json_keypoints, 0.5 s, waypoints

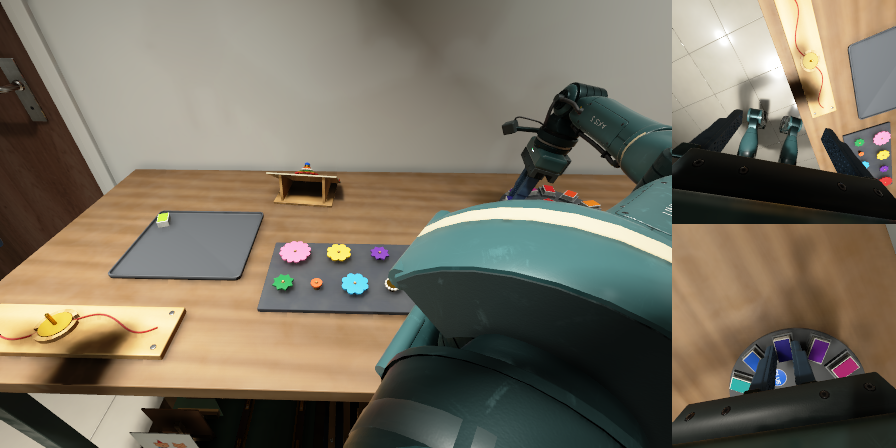R 95 -779 37, 17 6 -98, 31 -95 -1, 21. L 462 4 225, 0 0 -100, 0 -100 0, 110. Base. Head -54 37. Camera 81 -70 397, 47 -65 -60, -81 -59 0
{"right": {"points": [74.9, -786.7, 154.8, 88.9, -759.8, 36.9, 101.4, -799.1, 36.6]}, "left": {"points": [462.0, 4.2, 344.9, 462.0, -60.8, 224.9, 461.9, 69.2, 224.8]}, "base": [0.0, 0.0, 0.000], "head": [-0.941, 0.644]}

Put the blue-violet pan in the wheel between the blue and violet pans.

{"right": {"points": [74.6, -787.0, 150.0, 89.1, -761.6, 32.1, 100.7, -797.9, 31.8]}, "left": {"points": [462.3, 4.8, 344.6, 462.3, -60.3, 224.6, 462.2, 69.7, 224.5]}, "base": [-0.1, -0.2, 0.001]}
